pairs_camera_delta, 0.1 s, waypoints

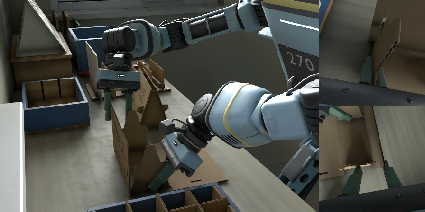R -109 28 951, 0 99 -13, -94 -4 -33, 43. L -12 178 823, -62 77 15, -28 -40 87, 3. Camera 1268, 0 -92 -40

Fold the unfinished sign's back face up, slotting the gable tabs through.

R: position x=+3 y=+6 z=+2 rotation rx=+0.1 ry=-0.1 rz=-0.3 grip=-1 | L: position x=+0 y=+13 z=+5 rotation rx=+0.0 ry=+0.1 rz=+0.1 grip=-3
